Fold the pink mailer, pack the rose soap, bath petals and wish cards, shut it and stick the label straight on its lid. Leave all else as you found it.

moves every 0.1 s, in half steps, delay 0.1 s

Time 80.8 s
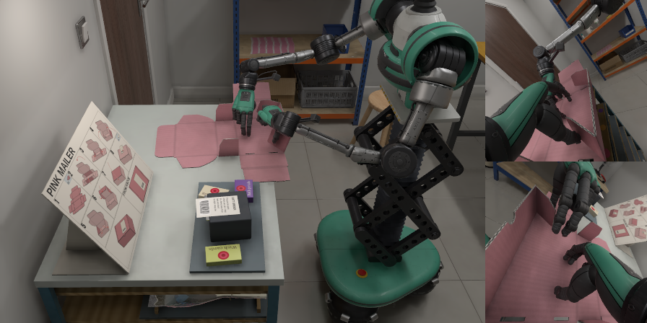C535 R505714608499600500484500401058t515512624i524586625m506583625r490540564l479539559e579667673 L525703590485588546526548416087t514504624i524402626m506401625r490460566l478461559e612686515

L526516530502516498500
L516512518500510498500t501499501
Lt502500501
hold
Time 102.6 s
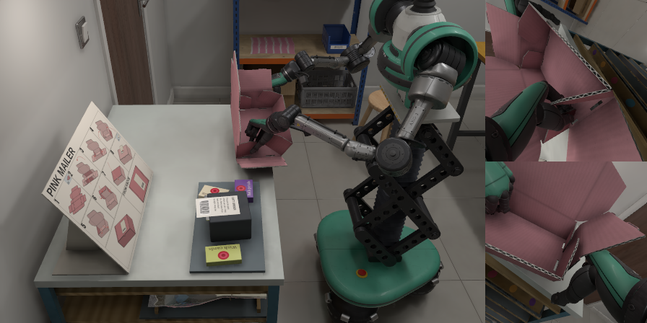C535 R519703629474597499405474485085t515497624i526597625m506597625r490540566l479539559e614684691 L509713571448585490520501402000t514467625i522452625m506456620r490457556l478458551e604676504

R513512517499500494500i500499501 L510534509
R517510516497500495500i498500500
R514510518497502495500i497501500e516490522
R514510520497504497500
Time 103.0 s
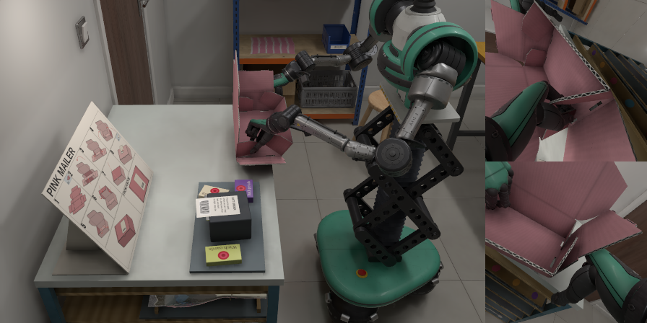C535 R522705632477597497404476485084t515497624i526596626m506597625r490540566l479539559e617683694 L509713572449585490520501402000t513467625i523453625m506455620r490457556l478458551e604676505

R511508523494504499500 L507534506
R510508527492504498500
R507508532492506500500
R504506536491510502500
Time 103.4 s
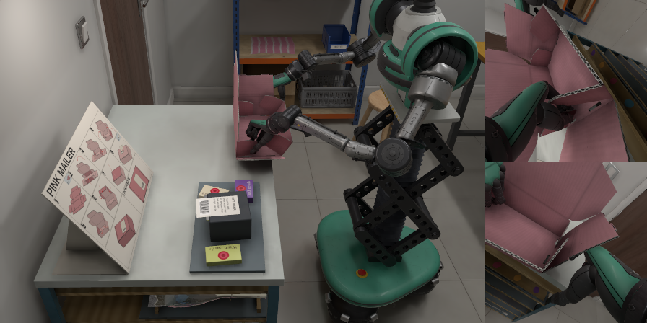C535 R525707638478597492403477490085t515497624i524597626m506597625r490540566l479539559e623680700 L510714572449585490520500402000t512465625i523453625m506454620r490457556l478458551e604676505

R503504542491512504500 L505532503
R501502549490512508500
R500500555490514510500 L504532501
R501500560489516512500
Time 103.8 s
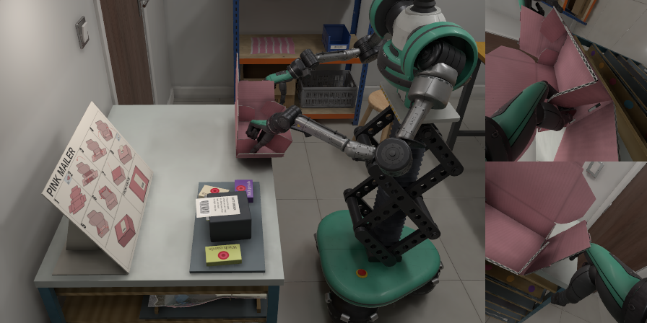C535 R526707646473595487404472499085t515497624i524597626m506597625r490540566l479539559e629678703 L510714572449585490520500402000t512464625i523452625m506453621r490457556l478458551e604676505

R500498562488516516500
R504498562491518521500 L504534501
R505498561493520521500
R501500539
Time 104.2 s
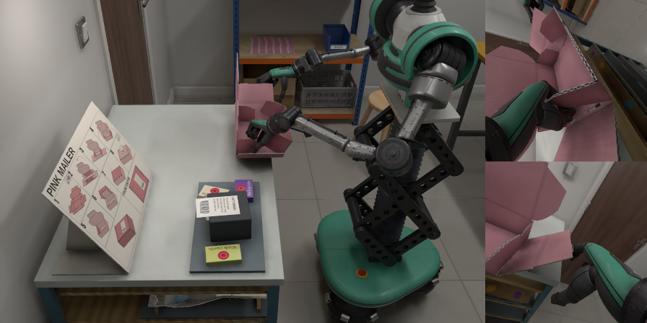C535 R526706660457589484410459515085t515497624i524597626m506597625r490540566l479539559e644676705 L510715573448585490520501402000t512464625i523452625m506453621r490457556l478458551e604676505

R496502516499506504500
hold
R496504499500500500500
hold
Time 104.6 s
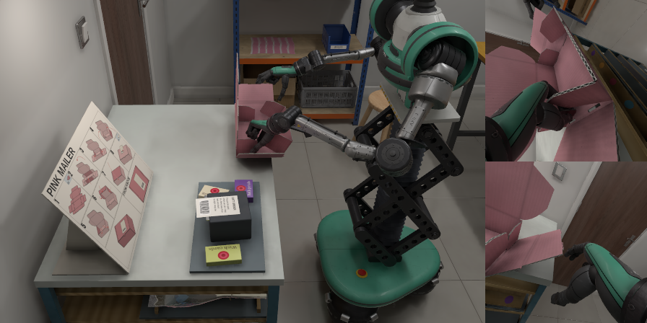C535 R526706661455588484411458518085t515497624i524597626m506597625r490540566l479539559e646677704 L510715573448585490520501402000t512464625i523452625m506453621r490457556l478458551e604676505

hold
R506502499500502498500 L502530500
R517502498500506498500 L500526500499502496500
R521502497500506500500e525504491 L500522500
R521502497500506500500e525502491 L498520500498502498500
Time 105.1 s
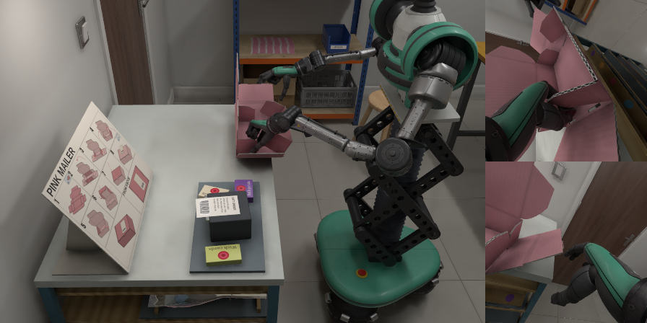C535 R528706661455588485411458519085t515497624i524597626m506597625r490540566l479539559e648677703 L510714573448585490520500402000t512464625i523452625m506453621r490457556l478458551e604676505

R521502497500506500500e525502489 L496516499500500498500
R521502499500506500500 L496512499500500498500
hold
R502502500
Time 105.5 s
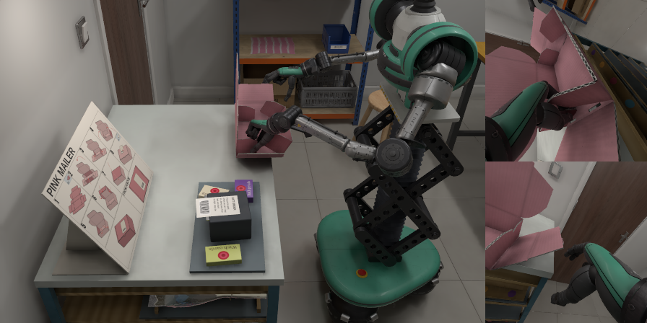C535 R533706661454588487412457523085t515497624i524597626m506597625r490540566l479539559e653678701 L509714572448584489520500402000t513464625i523451625m506452621r490457556l478458551e605676505

R498502500
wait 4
R500500500
hold
hold
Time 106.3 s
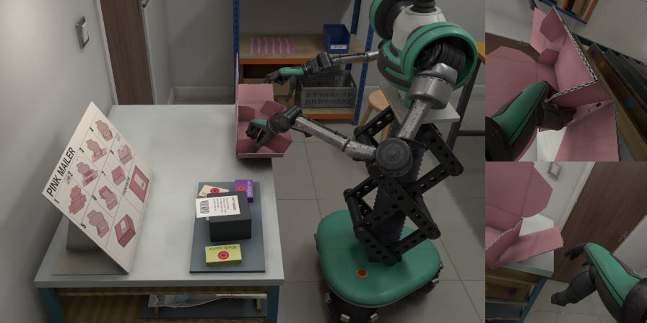C535 R534706661454588487413457523085t515497624i524597626m506597625r490540566l479539559e654678701 L509714572448585490520500402000t513463625i523451625m506452621r490457556l478458551e604676505

Lt506461480
hold
L496512499
L496508499
L496506499
hold
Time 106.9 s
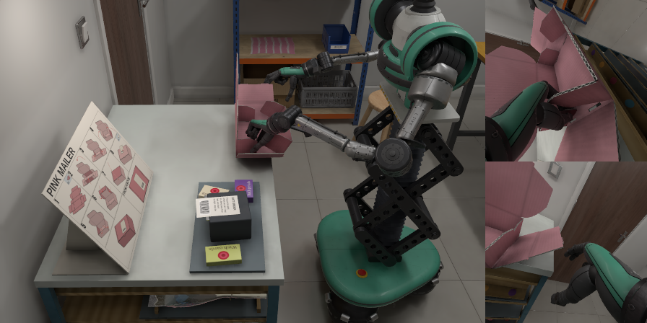C535 R534706661454588487412457523085t515497624i524597626m506597625r490540566l479539559e654678701 L509714572448585489520500402000t513463625i523451625m506452621r490457556l478458551e604676505

hold
L498506500
hold
L496504499499500496500
L496500501500500490500
L496500501501500488500
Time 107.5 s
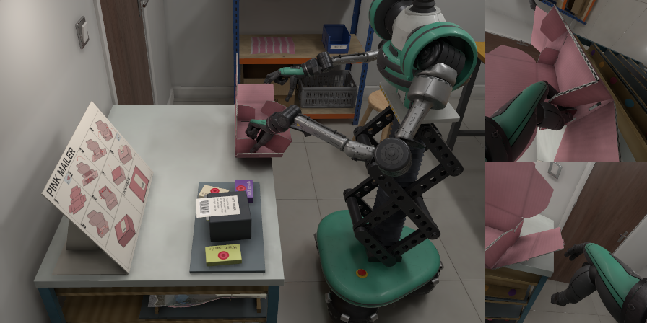C535 R534706661454588487412458523085t515497624i524597626m506597625r490540566l479539559e654678701 L509714572449585489520499402000t513463625i523451625m506452622r490457556l478458551e604676505

hold
L498504500
hold
hold
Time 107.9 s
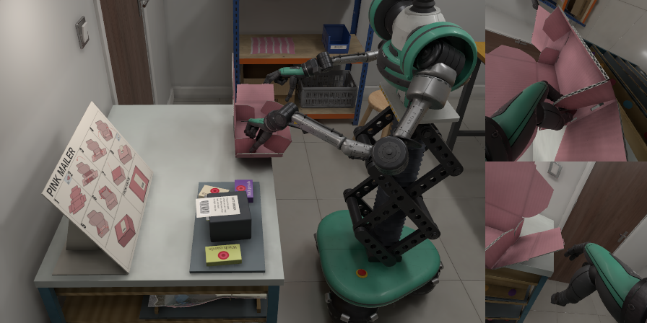C535 R534706661454588487412458523085t515497624i524597626m506597625r490540566l479539559e654678701 L509713572452587489520499402000t513463625i523451625m506452622r490457556l478458551e602675506

hold
R501498476502506502500
R505492450501510504500
R504478437502508509500
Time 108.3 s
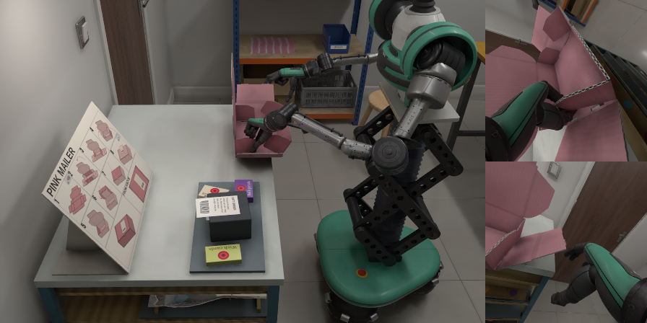C535 R534705656452587489414456526085t515497624i524597626m506597625r490540566l479539559e654682695 L509713572452587489520499402000t513463625i523451625m506452622r490457556l478458551e602675506

R501470441502506509500e497532450 Lt506462480m498512493
R500472445502506509500e493530451
R502478447503508507500i500499500e494528447
R502482447503508507500e494528443
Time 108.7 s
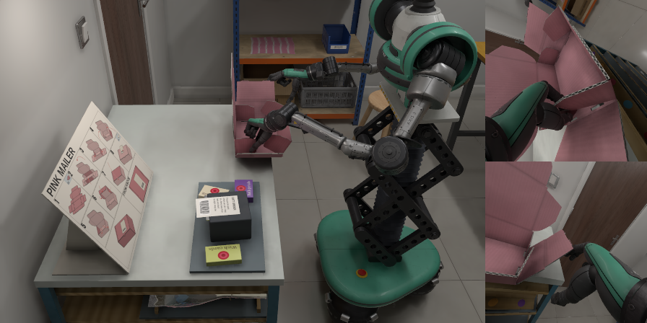C535 R534700647447584492418451529085t515497624i524598625m506597625r490540566l479539559e654687687 L509713572452587489520499402000t513463625i523451625m507452622r490457556l478458551e602675506

R499480449503510507500e492524443
R500486453500510508500i500499500
R500490457500510508500
R499496459498510508500
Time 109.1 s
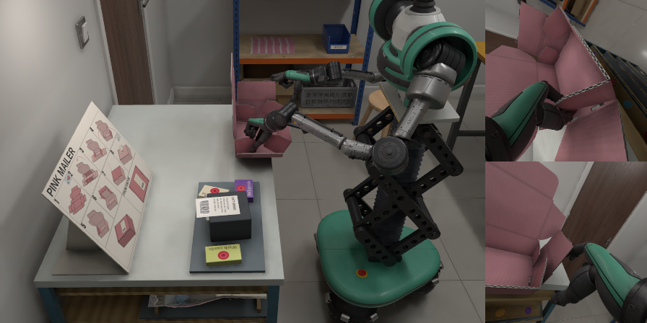C535 R534696637442581497423446535084t515497624i523596625m506597625r490540566l479539559e652692675 L509713572452587489520499402000t513463625i523451625m507452622r490457556l478458551e602675506

R499496461498508508500e489510469
R499496475501506506500e488506489
R500498492
R500500500500500500500i501500500
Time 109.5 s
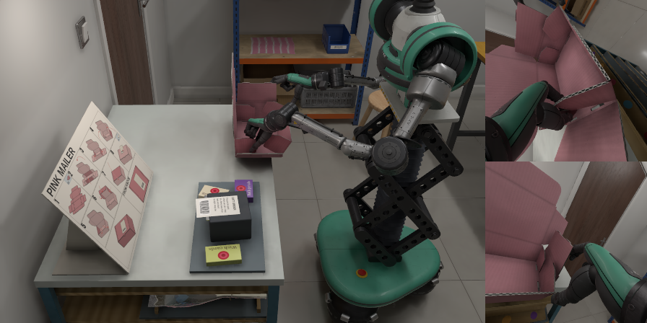C535 R534695631438578500428443539084t515497624i523596625m506597625r490540566l479539559e651694668 L509713572452587490520499402000t513463625i523451625m507452622r490457556l478458551e602675506

Ri501501500
hold
R498500500
hold
R500500498500502500500 L500510500
R501500494500504500500 L502516500
